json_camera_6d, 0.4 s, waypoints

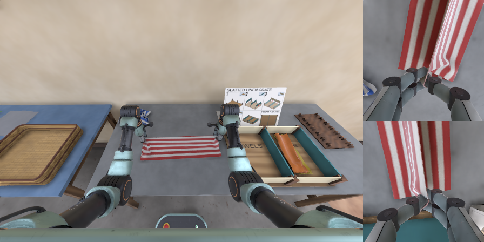R 221 102 757, -3 64 77, 3 -77 64, 0, tips 0 -3 144, 12 3 148, -12 3 147. L -231 111 748, 3 64 77, 25 74 -63, 0, tips 0 4 145, 12 -1 147, -12 -1 147. Base. Head 0 48. Camera 727, 0 -67 -74
{"right": {"position": [0.221, 0.102, 0.757], "rotation": [-0.999, -0.044, -0.006, 0.030, -0.765, 0.643], "gripper": 0.000, "thumb": [0.000, -0.003, 0.144], "index": [0.012, 0.003, 0.148], "middle": [-0.012, 0.003, 0.147]}, "left": {"position": [-0.231, 0.111, 0.748], "rotation": [0.967, -0.212, 0.138, 0.251, 0.736, -0.629], "gripper": 0.000, "thumb": [0.000, 0.004, 0.145], "index": [0.012, -0.001, 0.147], "middle": [-0.012, -0.001, 0.147]}, "base": [0.000, 0.000, 0.000], "head": [-0.001, 0.838]}

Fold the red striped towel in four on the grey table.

{"right": {"position": [0.221, 0.096, 0.804], "rotation": [-0.999, -0.034, -0.015, 0.013, -0.695, 0.719], "gripper": 0.000, "thumb": [0.000, 0.024, 0.126], "index": [0.012, -0.024, 0.132], "middle": [-0.012, -0.021, 0.133]}, "left": {"position": [-0.234, 0.107, 0.794], "rotation": [0.977, -0.169, 0.131, 0.211, 0.673, -0.709], "gripper": 0.000, "thumb": [0.000, -0.024, 0.125], "index": [0.012, 0.022, 0.133], "middle": [-0.012, 0.022, 0.132]}, "base": [0.000, 0.000, 0.000], "head": [-0.001, 0.838]}
